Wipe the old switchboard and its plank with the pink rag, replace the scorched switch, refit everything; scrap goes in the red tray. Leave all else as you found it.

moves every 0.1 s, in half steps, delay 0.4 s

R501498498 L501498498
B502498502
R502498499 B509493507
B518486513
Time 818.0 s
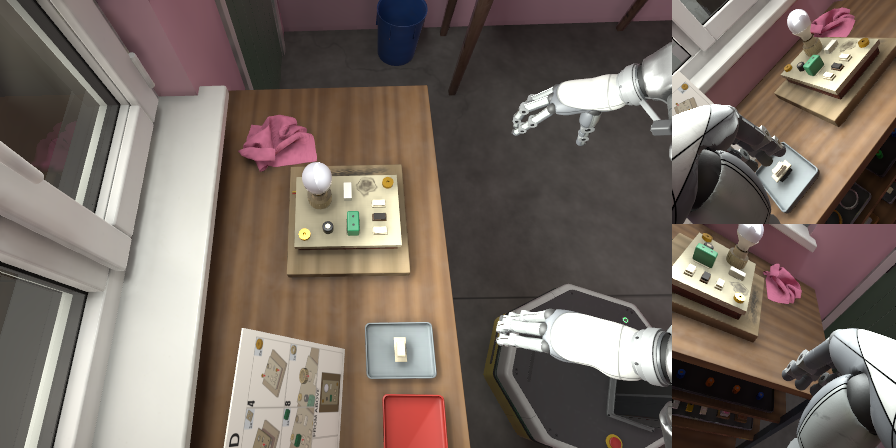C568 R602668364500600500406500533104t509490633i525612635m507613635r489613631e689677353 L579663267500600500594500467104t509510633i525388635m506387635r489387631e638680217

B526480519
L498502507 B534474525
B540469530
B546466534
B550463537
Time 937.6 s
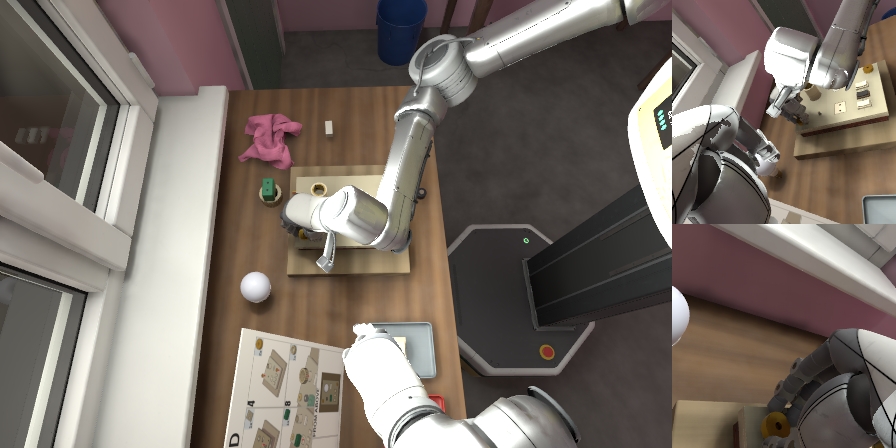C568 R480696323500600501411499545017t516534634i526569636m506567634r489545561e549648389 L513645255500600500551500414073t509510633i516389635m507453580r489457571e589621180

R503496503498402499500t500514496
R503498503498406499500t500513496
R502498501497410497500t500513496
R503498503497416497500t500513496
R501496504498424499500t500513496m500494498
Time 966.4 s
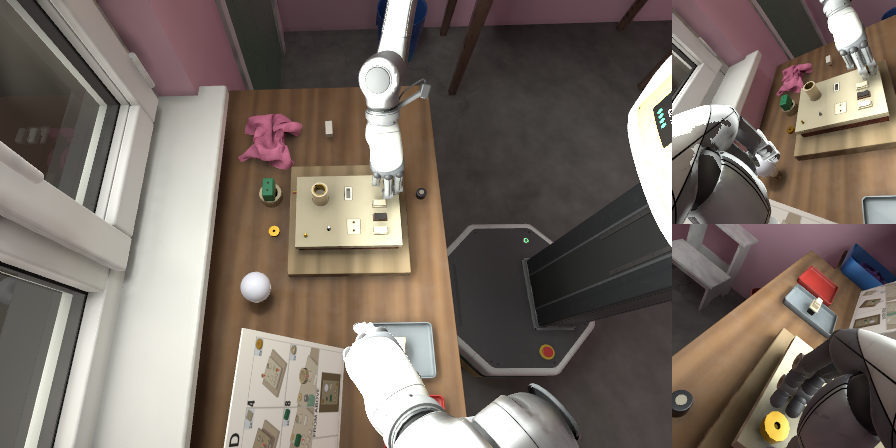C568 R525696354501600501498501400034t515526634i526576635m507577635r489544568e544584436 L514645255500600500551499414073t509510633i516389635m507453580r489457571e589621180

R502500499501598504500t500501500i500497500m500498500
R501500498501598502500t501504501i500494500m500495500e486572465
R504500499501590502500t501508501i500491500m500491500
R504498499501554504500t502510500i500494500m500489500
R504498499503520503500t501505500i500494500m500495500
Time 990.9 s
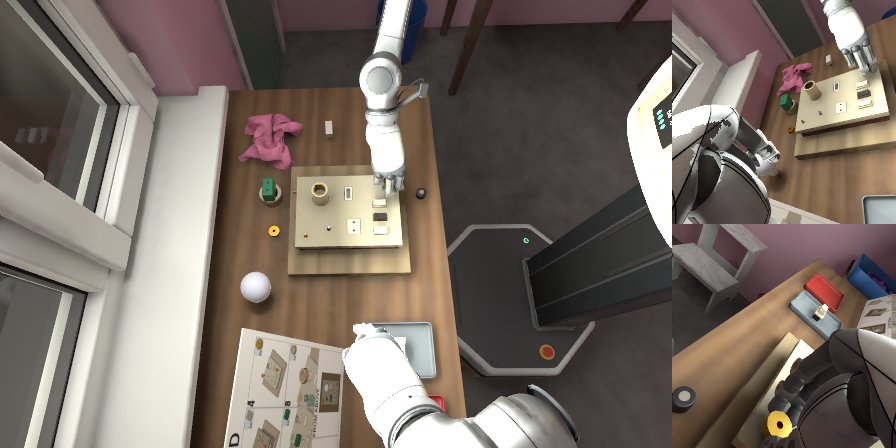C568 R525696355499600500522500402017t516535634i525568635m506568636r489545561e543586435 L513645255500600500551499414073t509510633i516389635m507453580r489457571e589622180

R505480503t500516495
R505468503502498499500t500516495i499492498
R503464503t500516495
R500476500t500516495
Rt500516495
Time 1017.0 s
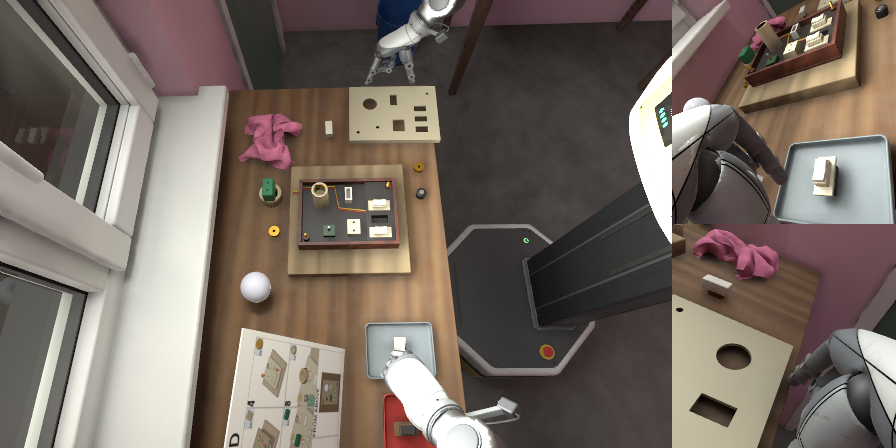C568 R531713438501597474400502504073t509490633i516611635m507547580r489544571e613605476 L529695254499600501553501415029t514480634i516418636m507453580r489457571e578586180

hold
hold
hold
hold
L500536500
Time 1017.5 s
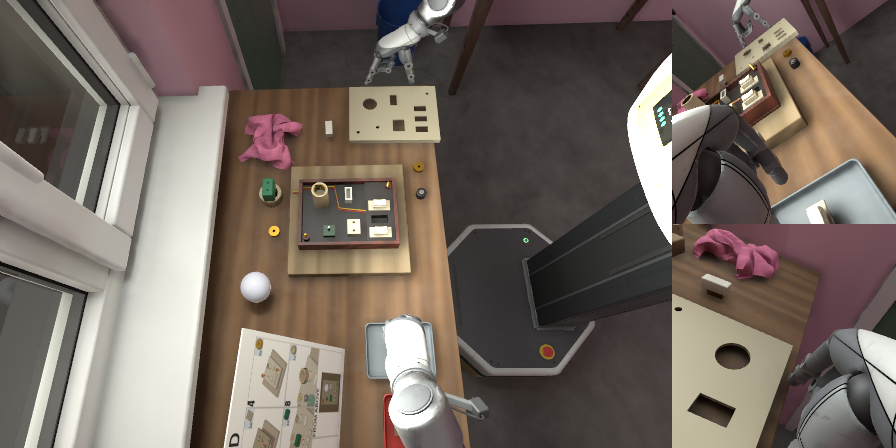C568 R531713438501597474400502504073t509490633i516611635m507547580r489544571e613605476 L528693266500600500507500400029t514480634i516418636m507453580r489457571e562582191

L502570499501502502500
L501568498
L501546498
L502522499
hold
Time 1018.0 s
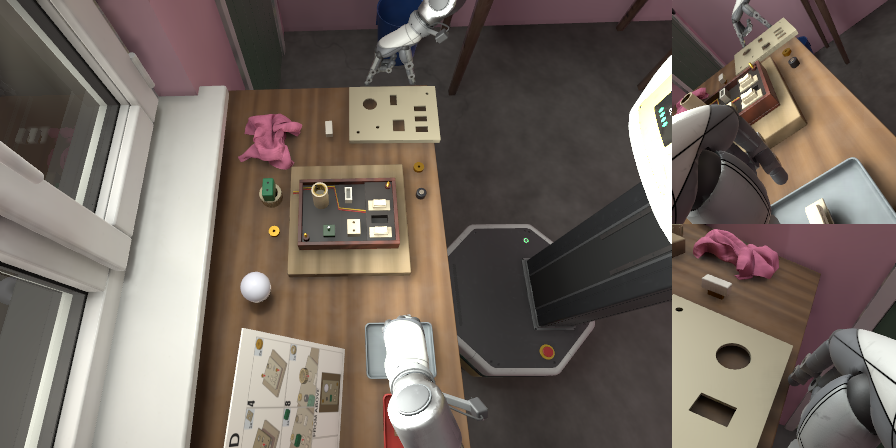C568 R531713438500597474400502504073t509490633i516611635m507547580r489544571e613605476 L529696266501600500507500400029t514480634i516418636m507453580r489457571e561584191

hold
Lt500499500i500502500
Lt501496500i500506500
L503500497t501492500i500509500
Lt501490500i500511500
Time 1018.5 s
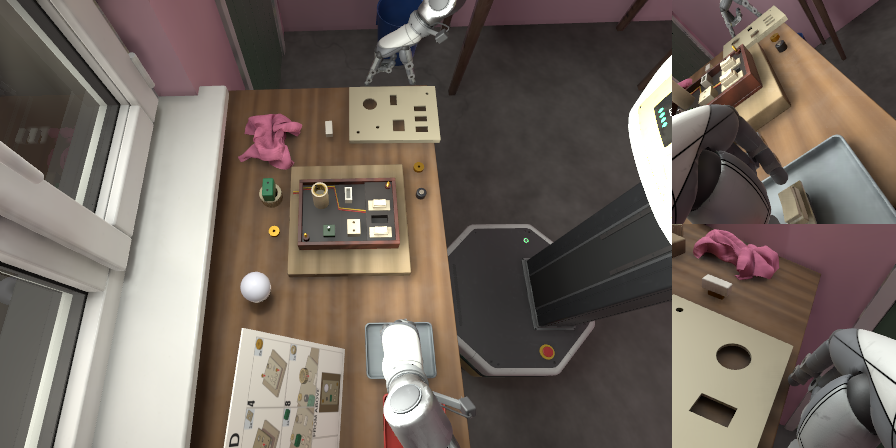C568 R531713438500597474400502504073t509490633i516611635m507547580r489544571e613605476 L528707266500600500506500400029t514480634i516418636m507453580r489457571e560594192

L502500499t502490500i501511500
Lt502490500i501506500
Lt500496499i501507498
Lt500495498i501508497m500500498r500500498
Lt500495498i501509497m500500497
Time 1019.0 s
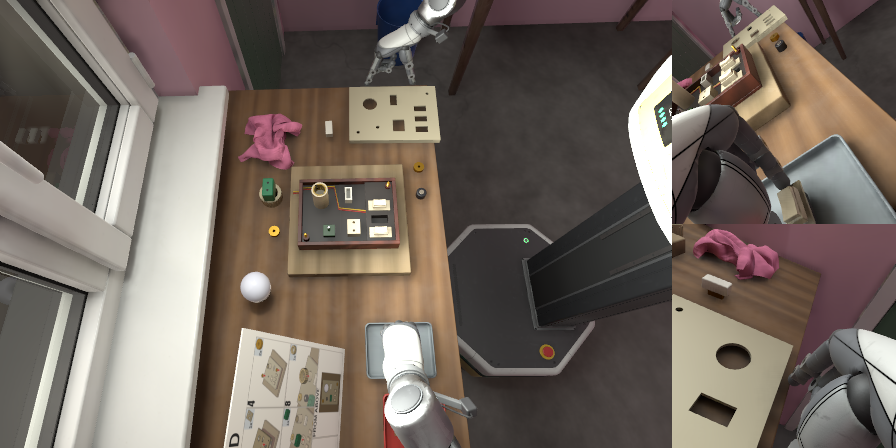C568 R531713438501597474400502504073t509490633i516611635m507547580r489544571e613605476 L529707266500600500506500400018t515473634i516426636m507453580r489457571e561594192

Lt500493498m500500497r500500497
Lt501489498i501509498m500500497r500499498
Lt501488497i501510498r500499498
Lt501487497i501511497m500500498r500499498
L502494501t501486497i502513497m500500498
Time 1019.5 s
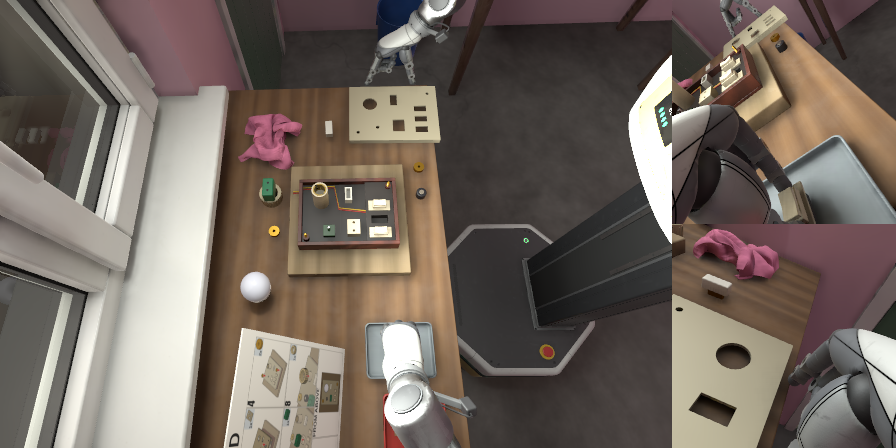C568 R531713438501597474400502504073t509490633i516611635m507547580r489544571e613605476 L528707266500600500506500400015t515472634i517430635m507453578r489457569e561595192

L500462513500498500500t501485496i502514496r500500498
L497430532500492500500t501484496i502515496m500500498
L492434565500476500500t501483495i502516495r500500498
L489456593500462500500t502482495i503517495m500500498
L489468605500458500500t502481495i503518494r500499499
L488472608500460500500t501480495i503519494r500499499e444496564
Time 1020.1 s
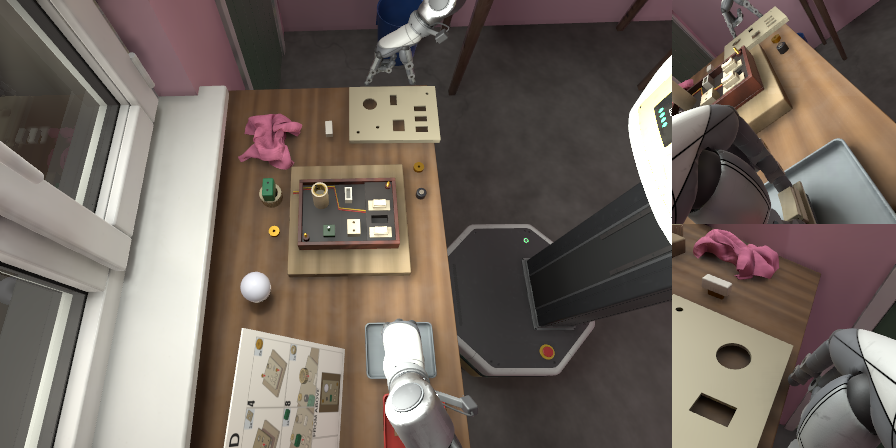C568 R531713438501597474400502504073t509490633i516611635m507547580r489544571e613605476 L528704267500600500507500400014t515471634i516430636m507452574r489455566e560592192

L488472610502458501500t502479494i503521493m500500499e440498574
L488472610502452501500t502478493m500500498r500500499e440502582
L488470610501446502500t502477493i504523492r500500499
L489474607501440502500t502476492
L489474605501432502500t502475492i504525491r500499499e447522618
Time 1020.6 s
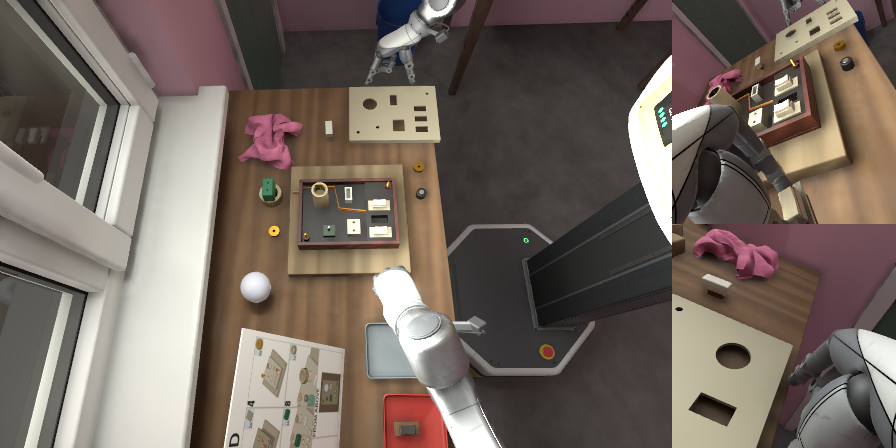C568 R531713438501597474400502504073t509490633i516611635m507547580r489544571e613605477 L525692291500600500537500407013t515471634i516430635m507452572r489455564e549585204

L491480598501426502500t502474491i504526490m500499499r500499499e451524633
L493494583499424502500t502473491i505527490r500499498
L498510563499424502500t502472490i505528489m500499498
L499530534499428502500t502472490e491566590
L503544510499438502500t502472490e500566565
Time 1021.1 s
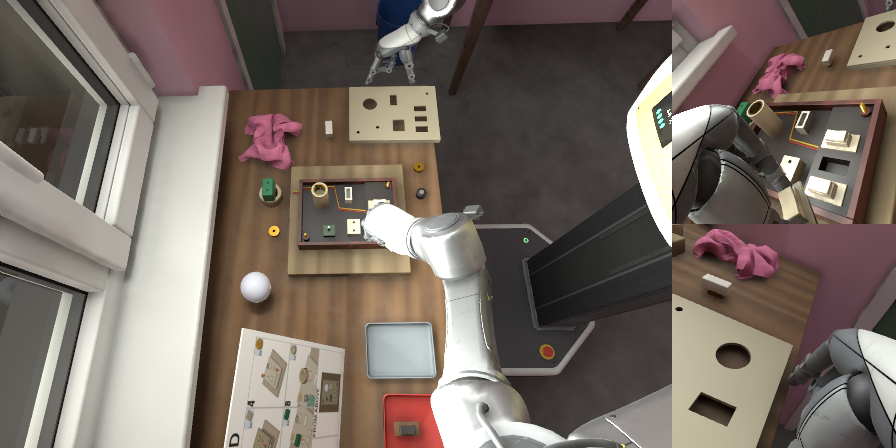C568 R531713438501597474400502504073t509490633i516611635m507547580r489544571e613605477 L521685320501600501579500439013t515470634i516430635m507452570r489454562e534587229

L502532501499464502500t502473490e502544537
L502512499t502473490e501516518
L502502499500498500500t502473490
Lt502472490
Lt502472490
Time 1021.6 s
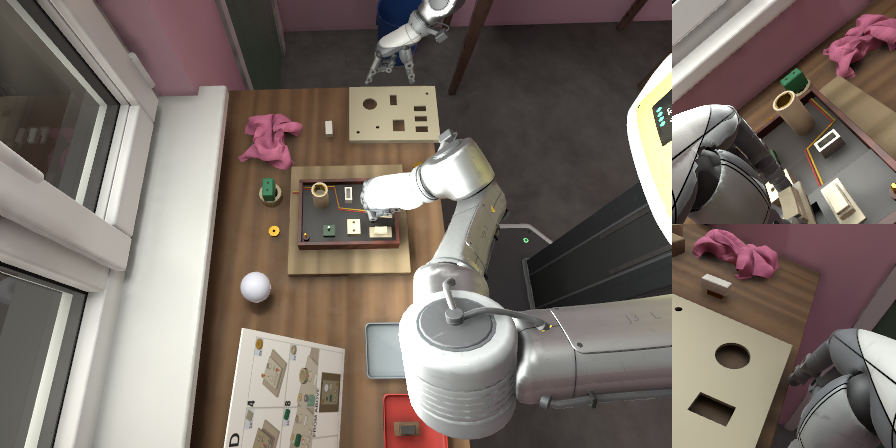C568 R531713438501597474400502504073t509490633i516611635m507547580r489544571e613605477 L520691334500600500600500504013t515470634i516431635m507451568r489453561e529602256

L503502495505500503500t502472490
L503504495509498502500t502473491
L503506495t502473491
L503508497502500501500t502473490
L502510499t502472490
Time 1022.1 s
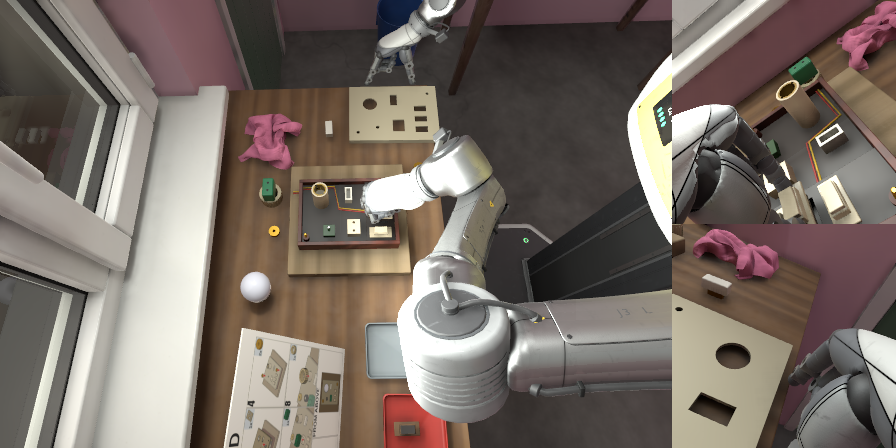C568 R531713438500597474400502504073t509490633i516611635m507547580r489544571e613605477 L520692334500600500600500506013t515470634i517431635m507451568r489453561e529602257

L502510499t502472490
L501510498t502472490
L501508498t502473491
L501508498t502473491
L501508498t502473491
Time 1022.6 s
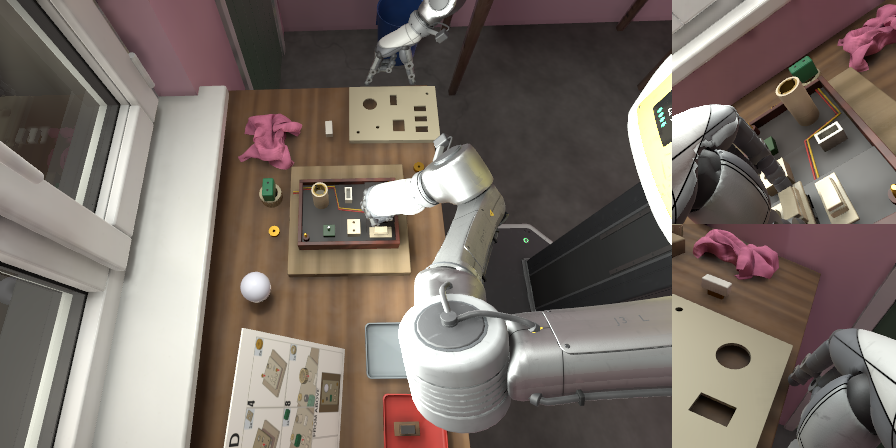C568 R531713438500597474400502504073t509490633i516611635m507547580r489544571e613605477 L520694334499600504600501506013t515470634i517431635m507451568r489453561e530605255

L502510499t502473490
L504510499t502473490
L503508497t502473491e500502506
L503510497t502473491
L501514498t502473491
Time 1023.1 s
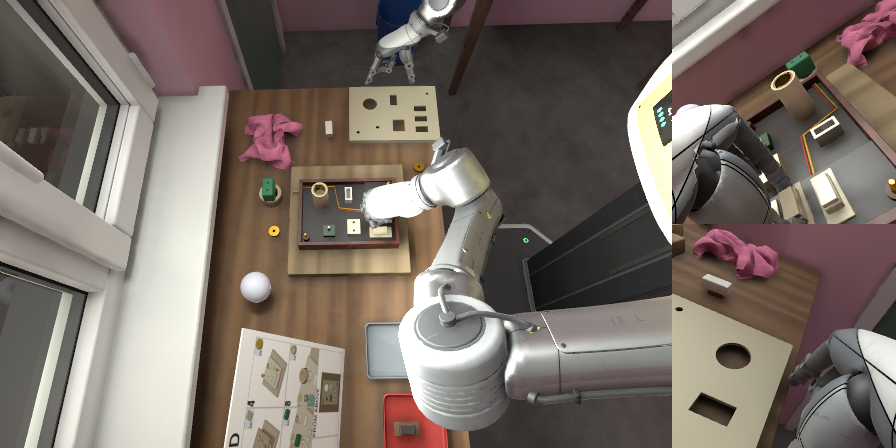C568 R531713438501597474400502504073t509490633i516611635m507547580r489544571e613605477 L520697334499600504600501506013t515471634i517431635m507451568r489453561e530608255

L501516498t502473491
L503512497t503472491
L503508497t503472491
L502502499t503473491
Lt503472491
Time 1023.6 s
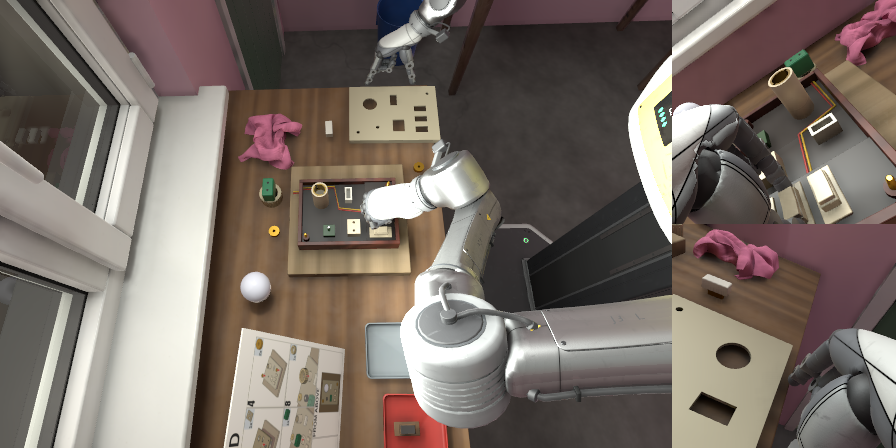C568 R531713438500597474400501504073t509490633i516611635m507547580r489544571e613605477 L520698334498600505600502506013t515471634i517431635m507451568r489453561e530608255

L504502499t503472491
Lt503472490
Lt503472490
L502498499t503472491
Lt503472491
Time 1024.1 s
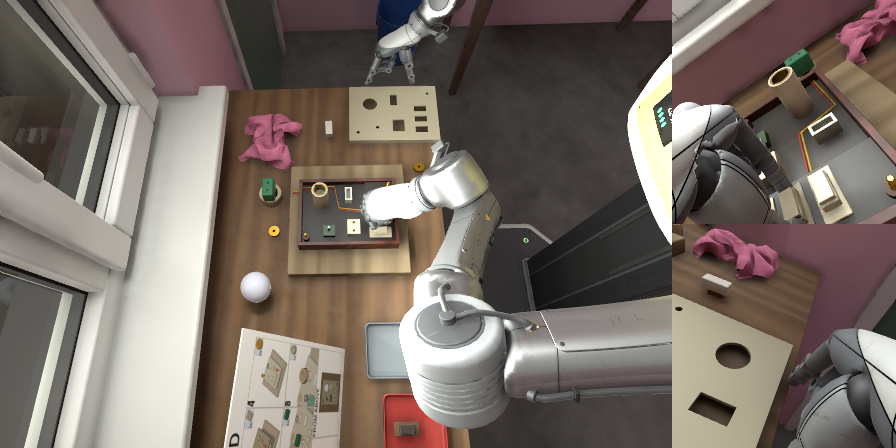C568 R531713438501597474400502504073t509490633i516611635m507547580r489544571e613605477 L520698334499600504600501507014t515471634i517431635m507451568r489453561e530608255

Lt503472491
Lt503472490
Lt503473491i505526490
Lt501487497i502513496
Lt500501500i499500500
Li496500500
Li499499500
Lt500500499
Lt500501500i500499500
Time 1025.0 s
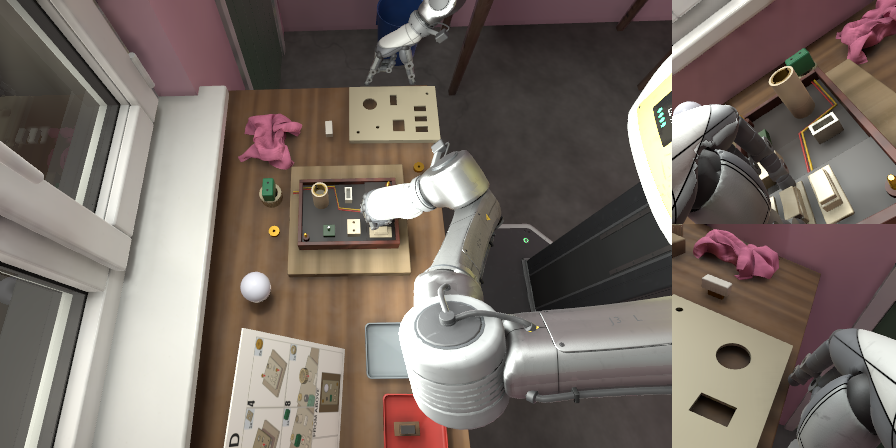C568 R531713438500597474400502504073t509490633i516611635m507547580r489544571e613605477 L520698334499600504600501507014t515471634i519431636m507451568r489453561e530608255

Lt499504500i500494500m500500501r500501501
Lt499507500i500490499m500501506r500502505
Li500490499r500501506
Li500495500m499500506r500501506
Lm499500506r500501506
